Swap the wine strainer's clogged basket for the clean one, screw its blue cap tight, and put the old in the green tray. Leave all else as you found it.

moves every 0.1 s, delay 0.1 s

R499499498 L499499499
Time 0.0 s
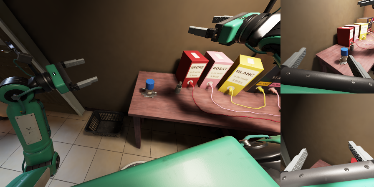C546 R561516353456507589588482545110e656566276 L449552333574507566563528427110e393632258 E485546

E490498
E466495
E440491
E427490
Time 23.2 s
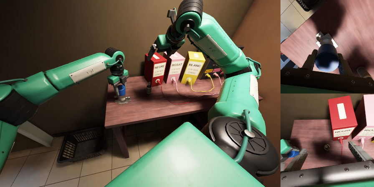C543 R527549368477580556593500538110e617555338 L473596352500600500540500592052e409549284 E466543

L499497499499444500500
L499497499499453500500
L499496499499465500500
L499496499499480499500
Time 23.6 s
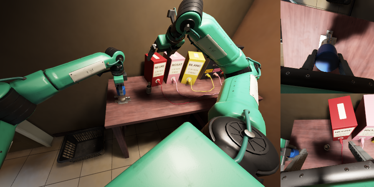C543 R527549368477580556593500538110e617555338 L473596352499600500465500594052e410547284 E466543

hold
hold
hold
L499497499499503500510
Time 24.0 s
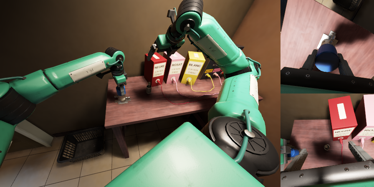C543 R527548368477580556593500538110e616555338 L473596352499600500455500589052e410547284 E466543

L499497499499508500500
L500498498499520499500
L500500498499532499500
L500501498500544500500e501509501
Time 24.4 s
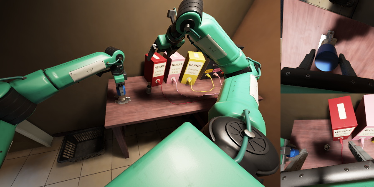C543 R527549368477580556593500538110e617555338 L473596352500600499482501598062e410548284 E466543

L500500498500554500500
L500500498500558499500
L500499499501558499500
L500499499501558500500
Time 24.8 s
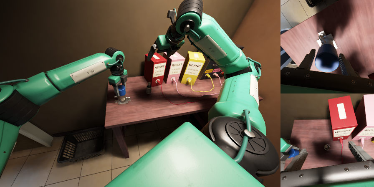C543 R527549368477580556593500538110e617555337 L473596352500600499553501585062e410550284 E466543

L500499498500558500500
L500499498500558500500
L499499499501559499500
L499499499501559499500
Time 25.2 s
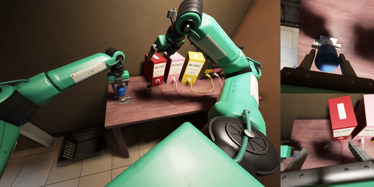C543 R527549368477580556593500538110e617555337 L473596352500600499600500500062e410551284 E466543

L500499498500558500500
L500499498500558500500
L500499499500558500500
L499499499500558499500
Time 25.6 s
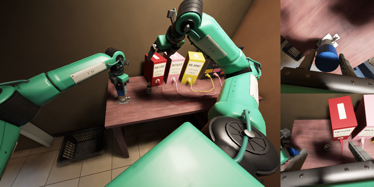C543 R527549368477580556593500538110e617555337 L473596352499600499563500422062e410551284 E466543

L500499498500559499500
L500499498501559499500
L500499499501558500500
L499499499500558500500
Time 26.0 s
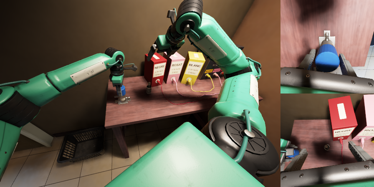C543 R527549368477580556593500538110e617555337 L473596352500600500479500402062e410551284 E466543

L500499498500556500500
L500499498500547500500e501506500
L500499499500535500485
L500499499
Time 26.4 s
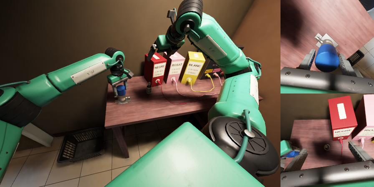C543 R527549368477580556593500538110e617555337 L473596352499600499420499440054e410553285 E466543

L500498499500498500500
L500498499500482500500
L500498499500469500500
L500498499500456500500
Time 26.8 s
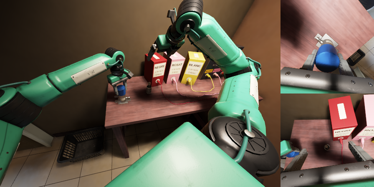C543 R527549368477580556593500538110e617555337 L473596352500600499430499428052e410553285 E466543

L500498499500446500500
L500498499500442500500
L500498499500441501500
L500498499500441501500
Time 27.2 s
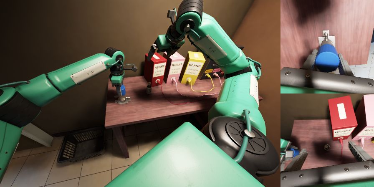C543 R527549368477580556593500538110e617555338 L473596352500600499516500401052e410552284 E466543

L500498499500442501500
L500498499499442501500
L500498499499442501500
L500498499499442500500
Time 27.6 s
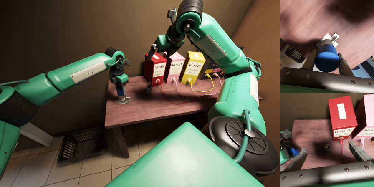C543 R527549368477580556593500538110e617555338 L473596352500600500587500450052e410551284 E466543

L500498499499441500500
L500498499499441500500
L500498499499442500500
L500498499499442500500
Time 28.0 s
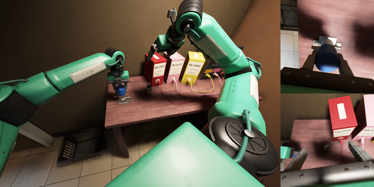C543 R527549368477580556593500538110e617555337 L473596352500600500597500526052e410550284 E466543

L500498499499441500500
L500498499499441500500e503501501
L500497499499442500500
L500497499499442500500
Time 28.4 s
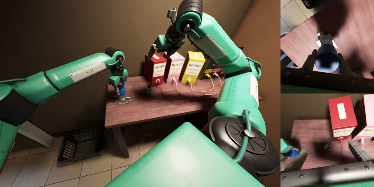C543 R527548368477580556593500538110e617555338 L473596352499600500530500595052e410549284 E466543

L500496499499443500500
L500496499499453500500
L500495499499465499500
L500495499499480499500
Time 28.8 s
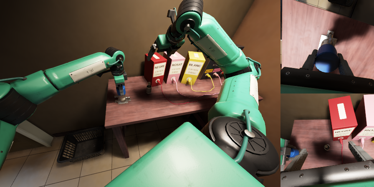C543 R527548368477580556593500538110e617555337 L473596352499600500460500592052e410548284 E466543

hold
hold
L500496499499503499510
L500496499499508499500
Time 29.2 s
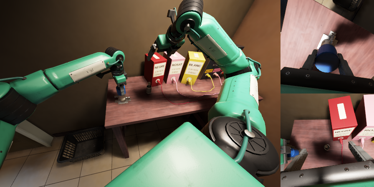C543 R527548367477580556593500538110e617555337 L473595352499600500456500590062e410548284 E466543

L500498498499519500500
L499501498500530500500
L499501498500543499500
L500500498500552499500
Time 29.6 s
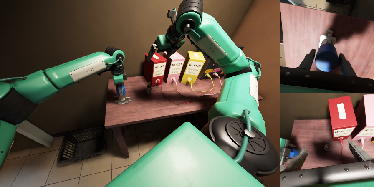C543 R527549368477580556593500538110e617555338 L473595352500600499499501600062e410548284 E466543

L500500499500555500500
L500500499501556500500
L500499498501556499500
L499499498500556500500
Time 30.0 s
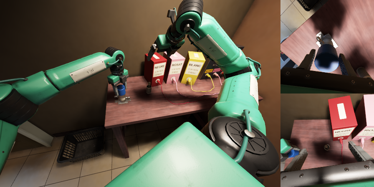C543 R527549368477580556593500538110e617555337 L473596352500600499567501574062e410549284 E466543

L499499499500556500500
L500499499500555499500
L500498498501546499500
L500498498501533500485
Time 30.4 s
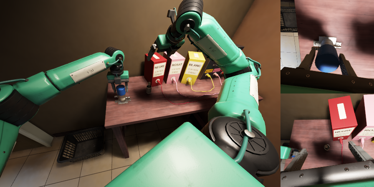C543 R527549368477580556593500538110e617555337 L473596352500600499600500500062e410550284 E466543

hold
L500499499500499500500
L500499499500483500500
L500499499500470500500
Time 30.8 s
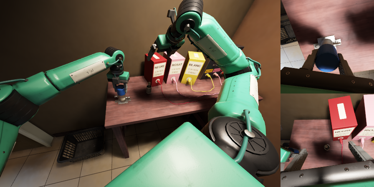C543 R527548368477580556593500538110e617555338 L473595352500600499599500485052e410550284 E466543

L500499499500457500500e502503501
L500499499500448500500
L500499499500445500500
L499499499500444501500
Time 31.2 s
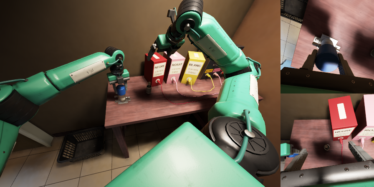C543 R527548368477580556593500538110e617555338 L473595352500600499580500560052e410550284 E466543

L499498498500443501500
L500498499500443500500
L500498499500444500500
L500498498500446500500
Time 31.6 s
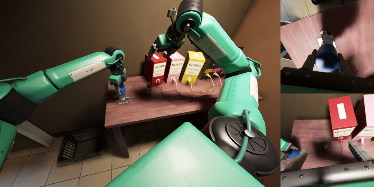C543 R527548368477580556593500538110e617555338 L473595352499600499506501600052e410548284 E466543

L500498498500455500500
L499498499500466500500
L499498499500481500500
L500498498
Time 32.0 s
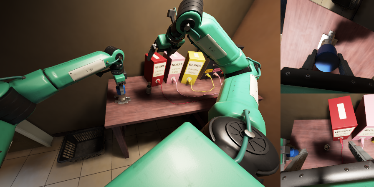C543 R527548368477580556593500538110e616555338 L473595352500600499455500589052e410547284 E466543

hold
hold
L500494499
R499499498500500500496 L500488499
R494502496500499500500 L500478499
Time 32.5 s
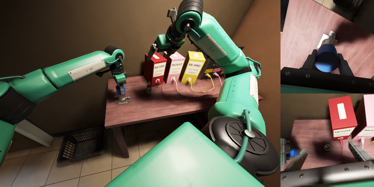C543 R527548368477580556593500538110e616555338 L473593352500600499455500589052e410546284 E466543

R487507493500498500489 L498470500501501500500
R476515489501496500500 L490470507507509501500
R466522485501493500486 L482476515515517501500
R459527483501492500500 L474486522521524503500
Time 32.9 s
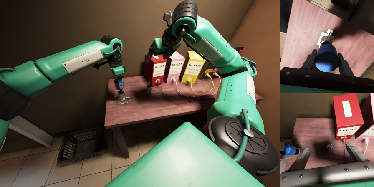C543 R521552365475580555591500541096e613556340 L472583354499600504460496592053e409540283 E466543

R455529482501491500487e474508518 L469494526524528506500
R454530481500491501500 L469497526525529509500
R455530480500491501487 L470497525525528511500
R456530480501491501500 L474497522522523512500
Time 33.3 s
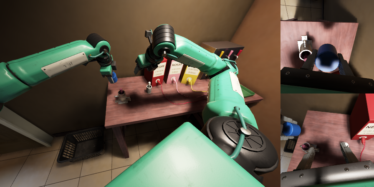C543 R502565358468579552585500552069e602559348 L460579365500593537501463593052e397540276 E466543

R457528481501492501492 L479497517518518511500
R463525483500493501500 L486498511513512508500
R469520486500494501497 L491498506508507505500
R479513490500496500500
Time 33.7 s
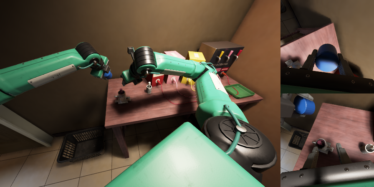C543 R482580350461578548578500563045e583568356 L450578374500578562534441573052e387543270 E466543

R488508494500497500500 L499498499501501501500
R495503497
hold
R499499498
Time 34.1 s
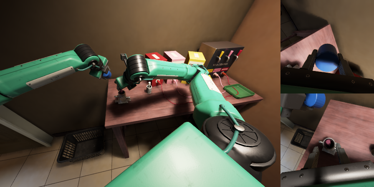C543 R477583349459578547575500566045e580570357 L449578375500577564537441572052e387543270 E466543

hold
R500499499501500500497
R498503501 L500499499
R496509504500500500496e501502499
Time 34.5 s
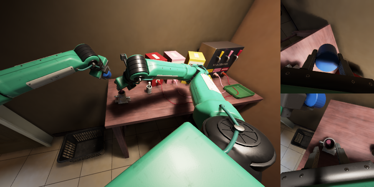C543 R477583349459578547575500566042e580570357 L449578375500577564536441572052e387543270 E466543

R493515508
R492519511500500500497
R492519510
R493515507
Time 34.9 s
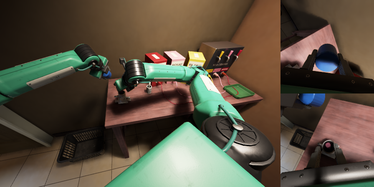C543 R474591353459578547575500566035e580573357 L449578375500577564536441572052e387543270 E466543

R496510503
R498505501
R499501500
hold
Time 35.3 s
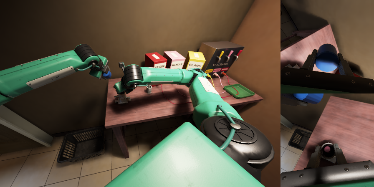C543 R472595355459578547575500566035e580575356 L449578375500577564536441572052e387543270 E466543

R499499499500500500466
hold
hold
hold
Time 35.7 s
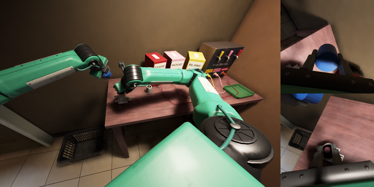C543 R472596355459578547575500566014e580575356 L449578375500577564536441572052e387543270 E466543

R500498498
R500493498
R500488498
R500490498
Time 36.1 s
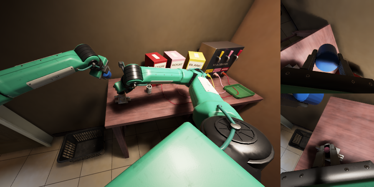C543 R472593355459578547575500566014e579574356 L449578375500577564536441572052e387543270 E466543

R500494498
hold
hold
R500493498500500500508
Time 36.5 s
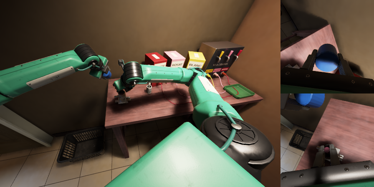C543 R472592355459578547575500566014e579574357 L449578375500577564536441572052e387543270 E466543

R500486498
R500476499
R500468499
R500465498
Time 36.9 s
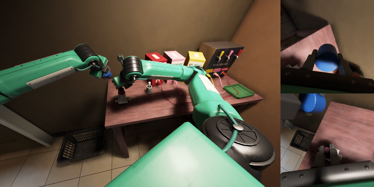C543 R472583355459578546575500566014e577570358 L449578375500577564536441572052e387543270 E466543

R502464498
R511464500501503500500e501480501
R523467502501506500500
R540475504500509500500
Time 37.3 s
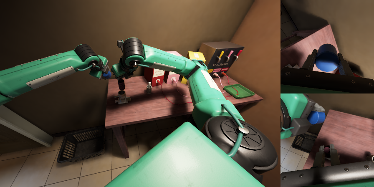C543 R478568356461578549578500563014e579562358 L449579375500577564536441572052e387543270 E466543

R553483506500512500500
R558487506500513499500
R559487506500513499500
R559488506500514499500
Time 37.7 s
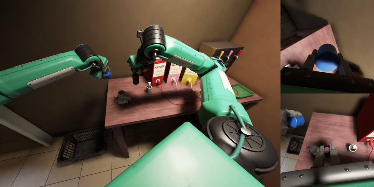C543 R502562359470578555588500547014e598559350 L449579375500577564536441572052e387543270 E466543

R559490506500514500500
R560493506500514500500
R561496505500514499500
R560499505500514499500
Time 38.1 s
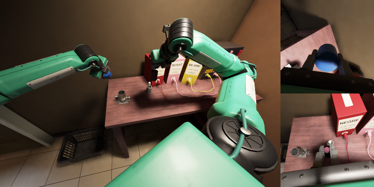C543 R529559362483578560596500527014e621557334 L449579375500577564536441572052e387543270 E466543

R559501506500514499500
R560503505500513499500e542495444
R560505505500513500500
R559506505501514500500
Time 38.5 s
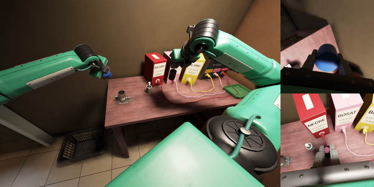C543 R556561365495578562600500507014e640554308 L449578375500577564536441572052e387543270 E466543

R559508505500514499500
R559510504500513500500e518498445
R558511504500513500500
R558510505501513500500
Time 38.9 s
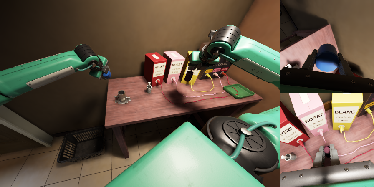C543 R582566367508578562599500486014e649553283 L449578375500577564536441572052e387543270 E466543

R559510505500514499500
R559510504500514499500e504499466
R558510504500513500500e502500471
R558510504500513500500e501502477
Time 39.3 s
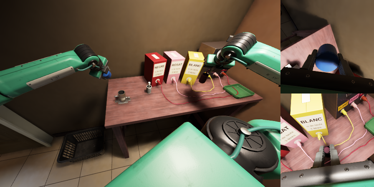C543 R606570369520578559595500468014e651552269 L449578375500577564536441572052e387543270 E466543

R559509504501514499500
R559509504501514499500
R558509504500513500500
R558509504500513500500e500501495
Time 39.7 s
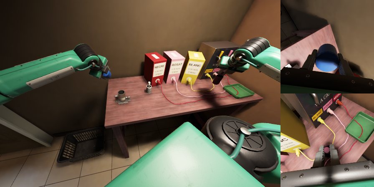C543 R635576372533578553585500447014e651551258 L449578375500577564536441572052e386543270 E466543

R559509504500514499500e500501500
R558509504500514499500e500500504
R556508504501513500500e500500507
R549507504501511500500e500500509
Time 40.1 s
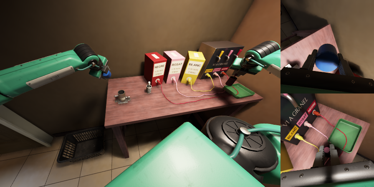C543 R662581373543578545572500431014e651552258 L449578375500577564536441572052e386543270 E466543

R540505503500509499500e500499510
R526503502500507499500e500500509
R515500501501504500500e501501506
R506499499 Le501501502
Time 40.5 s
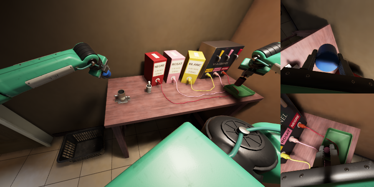C543 R675583374548578540565500424014e651552260 L449578375500577564536441572052e386543270 E466543

R501499499
R499499499
hold
R499500499
